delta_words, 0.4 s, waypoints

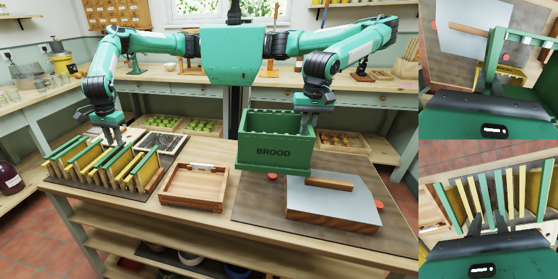R -368 404 661, 0 100 0, -96 0 28, 30. L 313 349 609, 1 100 0, -97 2 23, 14. Camera 587, -2 52 85, 100 4 0

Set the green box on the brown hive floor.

R right 0 tipaway 0 L left 140 up 2 near 24 ccw 1 tipleft 1 close 13
